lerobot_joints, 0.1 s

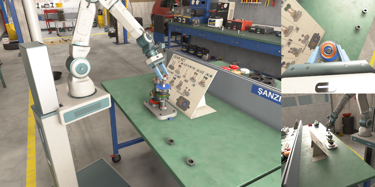R joints 9 13 -25 128 -53 23 -89, 403 -318 237, 13 -55 -82, -97 -23 0, 51. Torso joints 599. Base. Camera -401 -1052 644, 59 68 -43, 75 -66 -2
{"j1.pos": 9.2, "j2.pos": 12.8, "j3.pos": -24.9, "j4.pos": 128.2, "j5.pos": -53.2, "j6.pos": 22.8, "j7.pos": -89.2, "grip.pos": 47, "t1.pos": 599.4, "forward.pos": 0.0, "left.pos": 0.0, "turn_left.pos": 0.0}

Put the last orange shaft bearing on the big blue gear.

{"j1.pos": 8.3, "j2.pos": 14.5, "j3.pos": -26.1, "j4.pos": 128.8, "j5.pos": -55.7, "j6.pos": 20.9, "j7.pos": -85.9, "grip.pos": 37, "t1.pos": 599.4, "forward.pos": 0.2, "left.pos": 0.0, "turn_left.pos": 0.0}
